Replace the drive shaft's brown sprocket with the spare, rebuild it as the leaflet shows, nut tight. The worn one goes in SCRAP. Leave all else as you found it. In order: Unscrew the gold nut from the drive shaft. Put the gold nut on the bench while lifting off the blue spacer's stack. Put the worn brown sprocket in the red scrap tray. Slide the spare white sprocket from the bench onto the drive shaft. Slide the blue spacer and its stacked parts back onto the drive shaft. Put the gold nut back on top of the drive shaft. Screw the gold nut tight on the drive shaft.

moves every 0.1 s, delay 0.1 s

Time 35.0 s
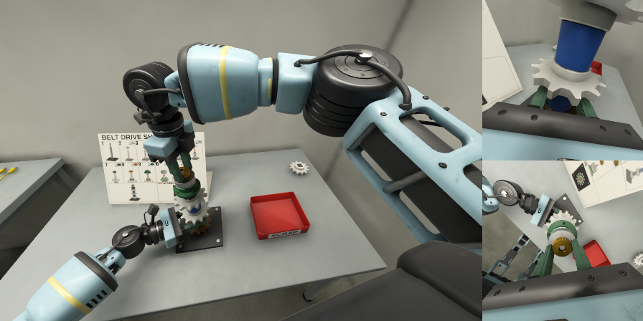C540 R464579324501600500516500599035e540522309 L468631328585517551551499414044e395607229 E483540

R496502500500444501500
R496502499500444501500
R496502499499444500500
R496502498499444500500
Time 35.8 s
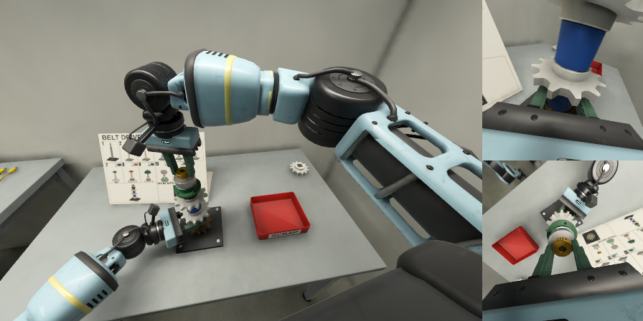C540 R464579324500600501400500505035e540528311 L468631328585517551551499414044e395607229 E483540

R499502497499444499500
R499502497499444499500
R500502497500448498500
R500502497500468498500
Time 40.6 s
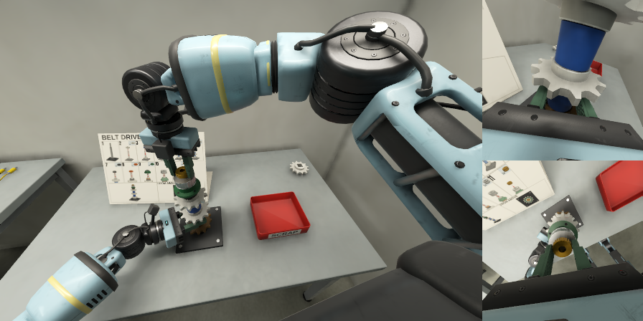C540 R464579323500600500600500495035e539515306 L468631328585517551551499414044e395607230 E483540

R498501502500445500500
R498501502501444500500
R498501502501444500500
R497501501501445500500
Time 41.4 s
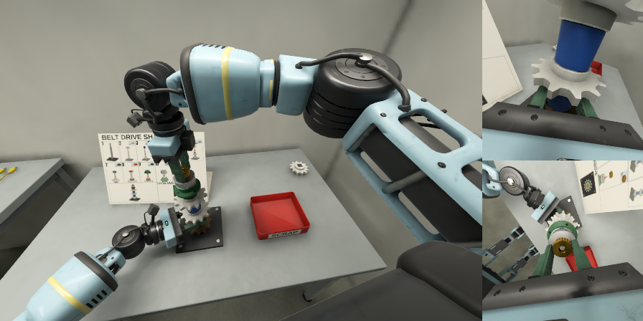C540 R464579324500600500495500600035e540523310 L468631328585517551551499414044e395607229 E483540

R497501499501444500500
R497501499500444500500
R497501499500444500500
R497501498500444500500e498505501
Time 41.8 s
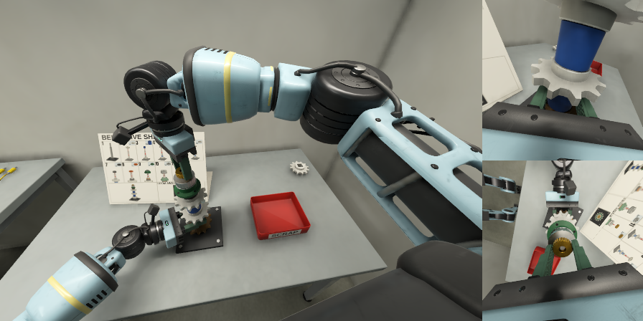C540 R464579324500600500422500563035e540526311 L468631328585517551551499414044e395607229 E483540

R497501498500444499500
R498502498500444499500
R498502498500444499500
R499502498499444499500
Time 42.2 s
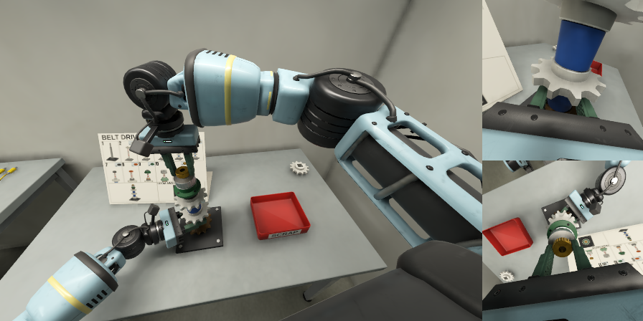C540 R464579324500600501401500485035e540528311 L468631328585517551551499414044e395607229 E483540

R499502498499444499500e498502500
R499502498500447499500
R500502498500468499500
R500502498500489499500
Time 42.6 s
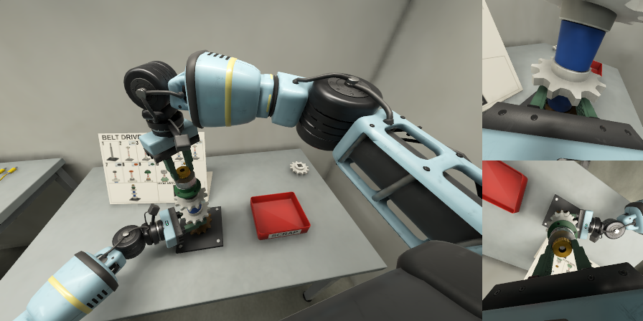C540 R463579324499600500440499420035e540530312 L468631328585517551551499414044e395607229 E483540

hold
R500502498500499499500
hold
R500502498500501499510
R500502498500509499509
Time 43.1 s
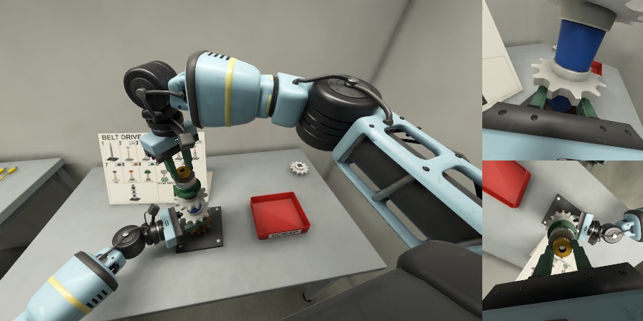C540 R463579324499600500443499418035e540530312 L468631328585517551551499414044e395607229 E483540

R500501499500520499500
R500500500500535500500
R500500500500548500500
R500500500500554500500
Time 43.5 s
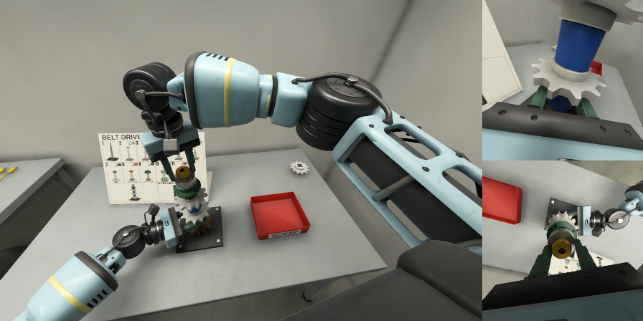C540 R464580323500600500415500447044e540530312 L468631328585517551551499414044e395607229 E483540

R500499500501555500500
R500499501501555501500
R500500500500555501500e501493498
R500500500500555501500
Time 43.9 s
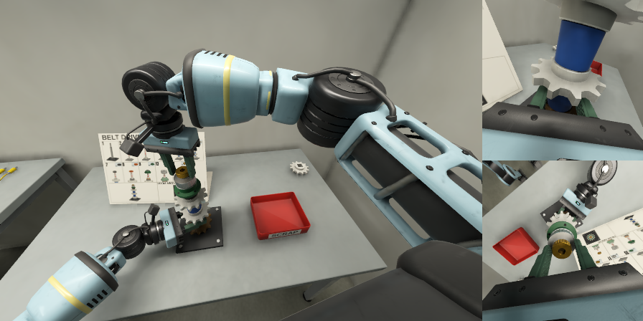C540 R464579324500600500404500527044e540528311 L468631328585517551551499414044e395607229 E483540

R500500500500555500500
R500500500500555501500
R500500500500556501500
R500500500500555501500e498490497
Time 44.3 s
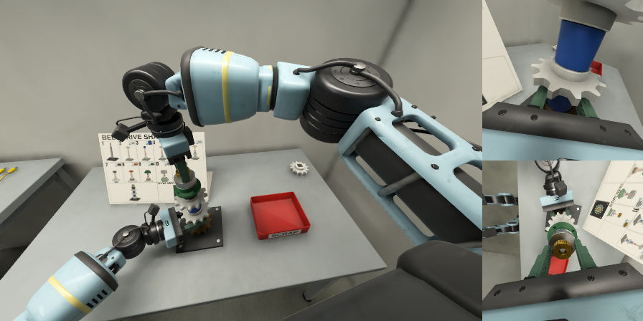C540 R464579324500600500456500590044e540525311 L468631328585517551551499414044e395607229 E483540

R499500500500554500500
R500499500500555500500
R500500500500555501500
R500500500500555501500
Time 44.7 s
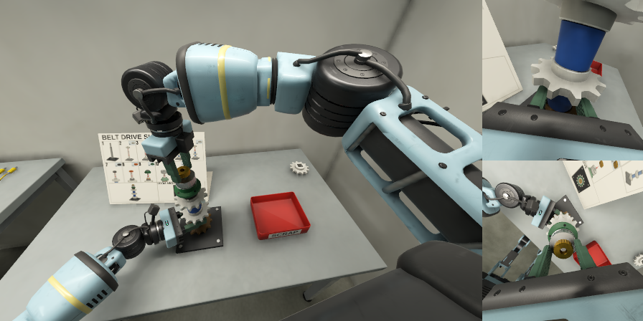C540 R464579323500600500537500593044e540521309 L468631328585517551551499414044e395607229 E483540

R500499501500555501500
R500500500500555500500
R500500500500555500500e496488494
R500500500500555501500
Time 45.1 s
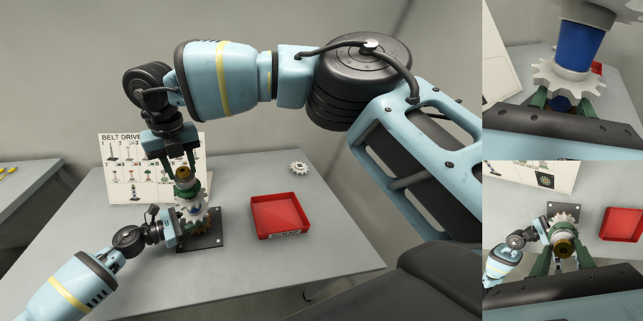C540 R464579323500600500594500535044e539519308 L468631328585517550551499414044e395607229 E483540

R500499500500555501500
R500500500500555500500
R499500500500554500500
R499500500500554501500
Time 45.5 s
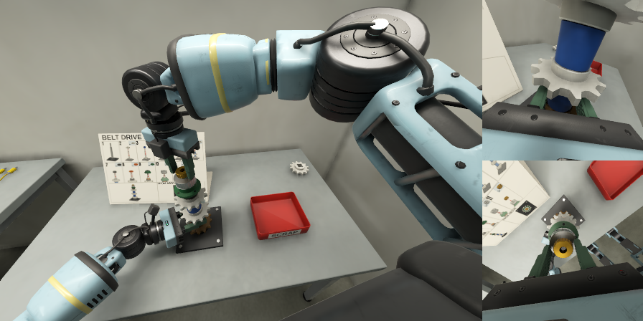C540 R464579324500600500589500454044e538514305 L468631328585517550551499414044e395607229 E483540

R500500500500551501500
R500499500500532500500
R500500500500511500500
R500500500
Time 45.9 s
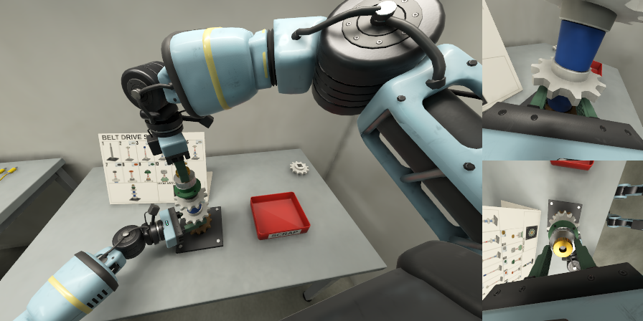C540 R463579324500600500548500412044e537510303 L468631328585517550551499414044e395607229 E483540

hold
R500500500500498500460
R500500500500490500460
R500500500500480500462
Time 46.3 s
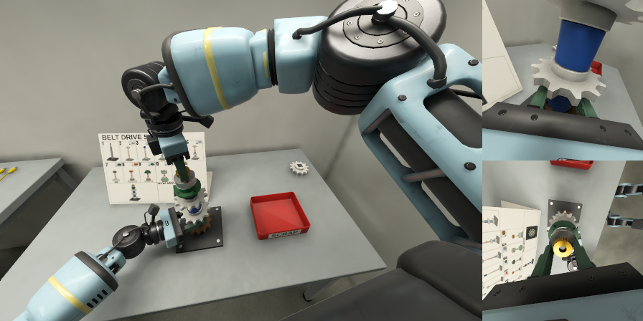C540 R464579323500600500550500413035e537510303 L468631328585517551551499414044e395607229 E483540

R500500501500465499500e501504502
R500500501500452499500
R500500501500446500500
R499500502500444500500
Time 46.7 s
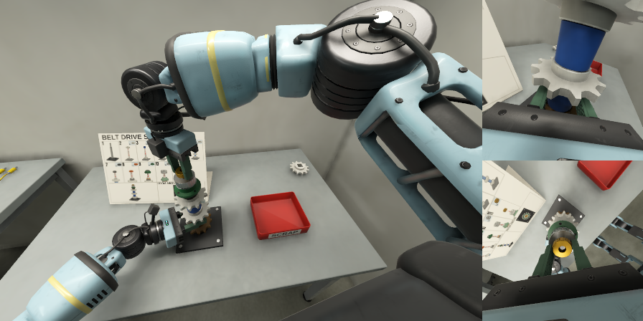C540 R464579323500600500589500455035e538512305 L468631328585517551551499414044e395607230 E483540

R499500502500444499500
R499500502500445499500
R498501502500445500500
R498501502501444500500
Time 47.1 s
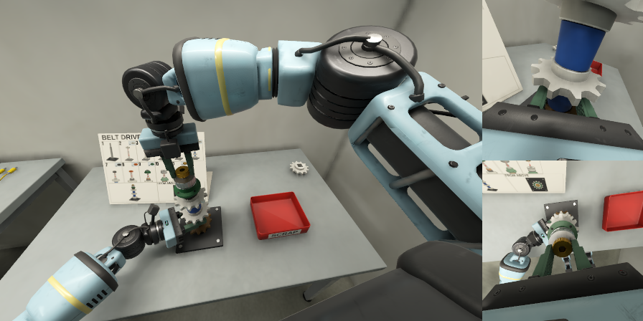C540 R464579323500600499593500536035e539517308 L468631328585517551551499414044e395607230 E483540

R498501502501444500500e500507503
R497501501500444500500
R497501501500445500500
R497501501501444500500
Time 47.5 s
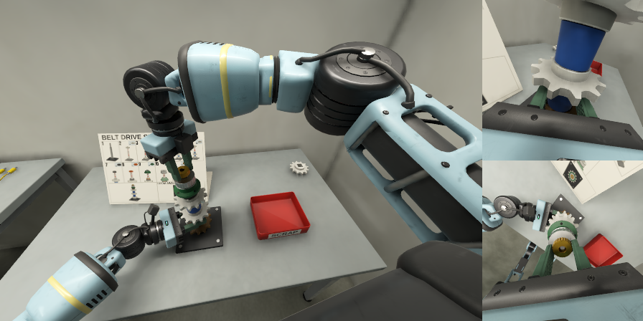C540 R464579323500600499536500593035e540521309 L468631328585517551551499414044e395607229 E483540

R497501500501444500500
R497501500500444500500
R497501499500444500500e497504501
R497501499500444500500
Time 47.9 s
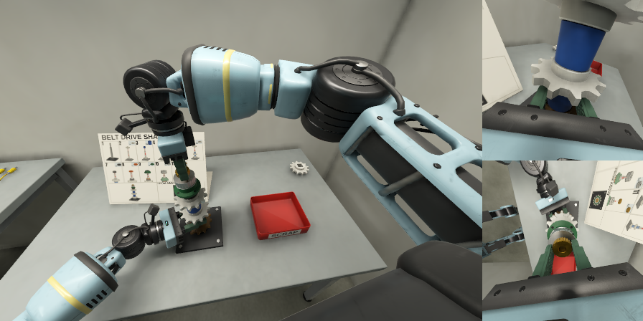C540 R464579324500600500455500589035e540525310 L468631328585517551551499414044e395607229 E483540

R497501499500444500500
R497502498500444500500
R497502498500444500500
R498502498500444499500
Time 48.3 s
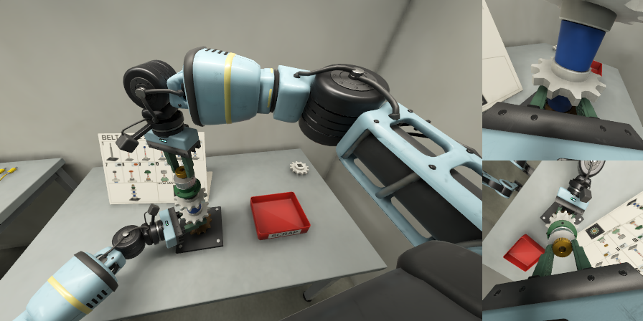C540 R464579324500600501403500526035e540527311 L468631328585517551551499414044e395607229 E483540

R498502498499444499500
R499502498499445499500
R499502498500444499500e499502500
R499501498500448499500
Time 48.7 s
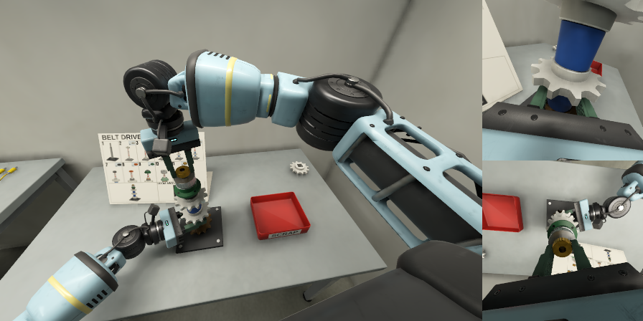C540 R464579324499600500416499446035e540530312 L468631328585517551551499414044e395607229 E483540

R500498498500468499500
R500496498500488499500
R500495498
hold
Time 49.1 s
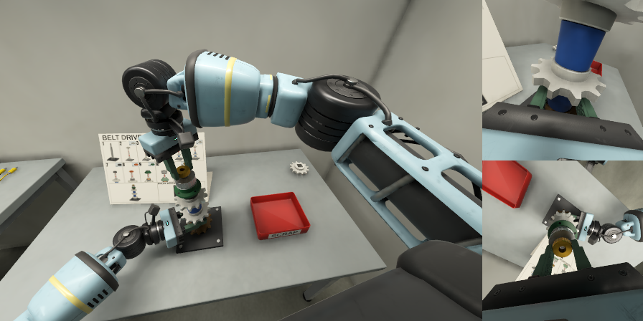C540 R464578324500600500444500417035e540530312 L468631328585517550551499414044e395607229 E483540

R500499499
hold
R500499500
R500493500
R501486499500501500500
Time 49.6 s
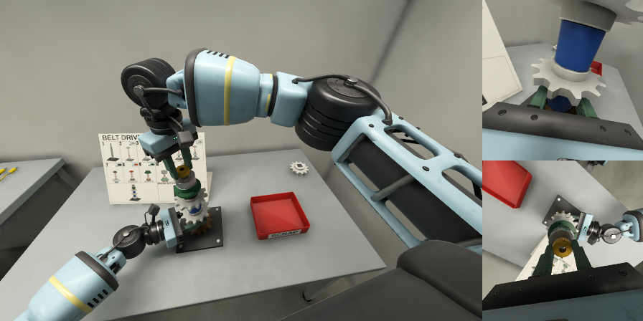C540 R464578324500600500444500417035e540530312 L468631328585517550551499414044e395607230 E483540

R507485495500504500500
R516488489500508500500
R528495481500515500500
R538504475500523500500
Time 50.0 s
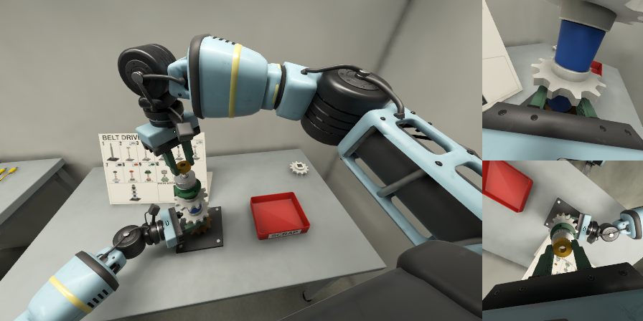C540 R467572321500600500438500421035e544527312 L468631328585517550551499414044e395607230 E483540

R543517472499530500500 L500497500
R543528471499534500500e544504505 L500493500
R542534471499536500500 L500485500
R541535472499537500500 L500475500
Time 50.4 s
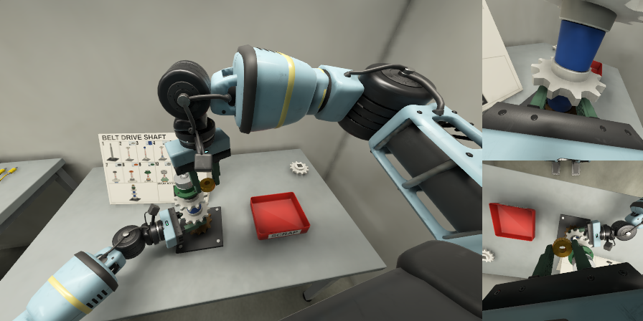C540 R485579310500600501412500453035e562527315 L468631328584518551551499414044e395606229 E483540

R536539475499536500500 L500468500
R530544480500535500500 L500463499
R523548485500534500500 L500460499
R517552489500533500500e508521502 L500458500
